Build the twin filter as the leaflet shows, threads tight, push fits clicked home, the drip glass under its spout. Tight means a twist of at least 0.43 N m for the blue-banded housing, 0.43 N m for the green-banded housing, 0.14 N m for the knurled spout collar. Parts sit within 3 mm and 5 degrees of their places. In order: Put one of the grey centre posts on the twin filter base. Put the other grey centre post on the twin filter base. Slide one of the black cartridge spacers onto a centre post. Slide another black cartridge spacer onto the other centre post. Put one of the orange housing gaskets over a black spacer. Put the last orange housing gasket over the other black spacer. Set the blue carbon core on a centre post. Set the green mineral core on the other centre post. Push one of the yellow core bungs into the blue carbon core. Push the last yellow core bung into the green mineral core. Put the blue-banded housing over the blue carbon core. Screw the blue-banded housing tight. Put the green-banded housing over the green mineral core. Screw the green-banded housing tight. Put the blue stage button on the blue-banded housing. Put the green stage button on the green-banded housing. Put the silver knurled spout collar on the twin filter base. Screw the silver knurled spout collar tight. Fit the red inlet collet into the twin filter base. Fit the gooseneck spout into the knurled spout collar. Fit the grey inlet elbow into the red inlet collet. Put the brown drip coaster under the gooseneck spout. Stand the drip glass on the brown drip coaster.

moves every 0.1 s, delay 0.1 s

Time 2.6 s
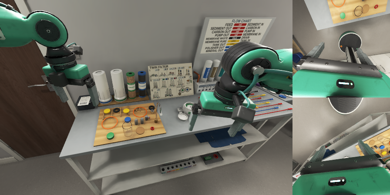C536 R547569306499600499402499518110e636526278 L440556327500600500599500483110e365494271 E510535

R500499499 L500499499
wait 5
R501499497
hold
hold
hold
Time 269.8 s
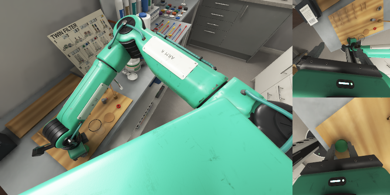C557 R425637269487598489438500579041e488544340 L393548280500600500590500544110e365486192 E475557

R501483501
R503469507
R505458516500501500500
R509452529
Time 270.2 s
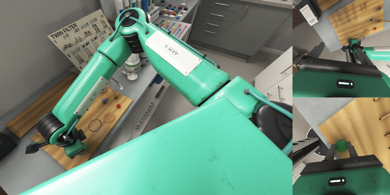C557 R426628271487598489438500579041e490540342 L393548280500600500590500544110e366486192 E475557

R513452539500502500500
R517455546e543475521
R519459548500502500500e547476520
R521462550500502500500e548482518
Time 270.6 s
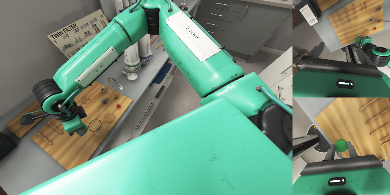C557 R430608288486598489440500580041e505529350 L393548280500600500590500544110e365486192 E475557

R522465551500502500500
R523467552500502499500
R524469553501503499500
R525471553
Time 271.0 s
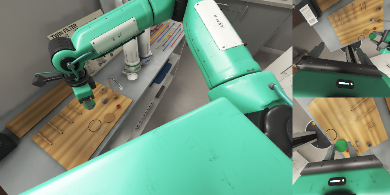C557 R438596307486598489442500582041e527523357 L393549280500600500590500544110e365486192 E475557

R525471554500502500500
R525472554500503500500
R525473554
R525474554500502500500e535497500
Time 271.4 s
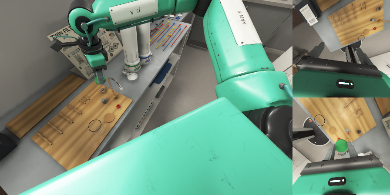C557 R449582333485598490446500584041e546521360 L393549280500600500590500544110e365487192 E475557

R525475556500502500500e530497499
R525476556500503499500
R525477556
R524477556501502500500
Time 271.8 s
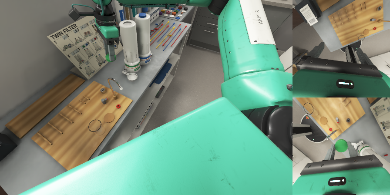C557 R459572357485598490449501586041e560520360 L393549280500600500590500544110e365487192 E475557

R523478557501502500500
R523479558501502500500
R522480558500502500500
R521481559500502500500e494496499
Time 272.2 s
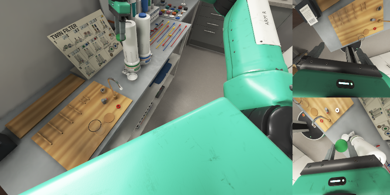C557 R468563382485598491451500587041e565521359 L393549280500600500590500544110e365487191 E475557

R520483559e488497500
R519485557e482499501
R518489553
R514494542
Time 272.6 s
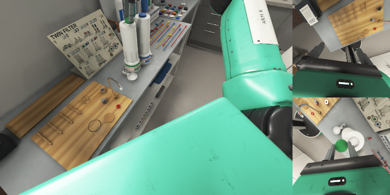C557 R475557404485598491452501588041e562520359 L393549280500600500590500544110e365486191 E475557

R509499530
R505504518
R503507511
R502507504
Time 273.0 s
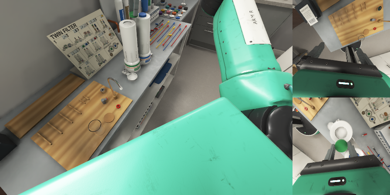C557 R479556418485598491452500588041e555520360 L393548280500600500590500544110e365486191 E475557

R501507501
R501505499
R501503498
R501501498
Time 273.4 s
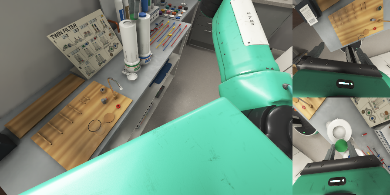C557 R480559420485599492452500588041e555522360 L393548280500600500590500544110e365486191 E475557

hold
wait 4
R500499498
hold
hold
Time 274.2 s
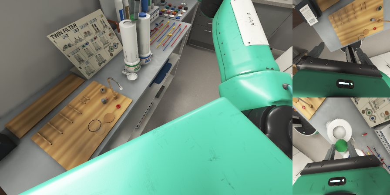C557 R480560420485599492452500588041e555522360 L393548280500600500590500544110e365486191 E475557

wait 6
R497500496
R493500494
R486501491
R481502489
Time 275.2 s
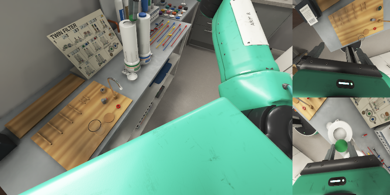C557 R478560418485599492452500588041e555522360 L393548280500600500590500544110e365486191 E475557

R483502489
R488501492
R495501496
R500503498
